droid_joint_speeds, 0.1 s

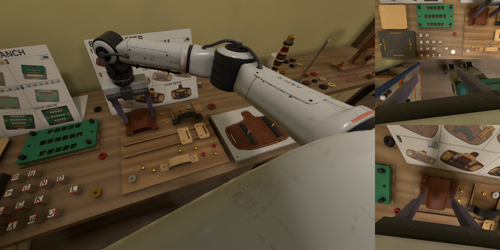R joints 84 4 -83 58 -98 93 61, 553 -16 57, 0 0 -100, -13 -99 0, 92. L joints 143 68 -100 117 127 -114 56, 300 309 314, 0 0 -100, 0 -100 0, 128. Torso joints 367. Base. Head -25 52. Camera 138 -32 471, 56 -26 -79, -43 -90 0

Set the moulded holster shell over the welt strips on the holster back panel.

[-0.08, -0.12, -0.05, -0.31, -0.05, -0.13, -0.18, 0.28, 0.00, 0.00, 0.00, 0.00, 0.00, 0.00, 0.00, 0.00, 0.000, 0.000, 0.000, 0.00, 0.00, 0.00]
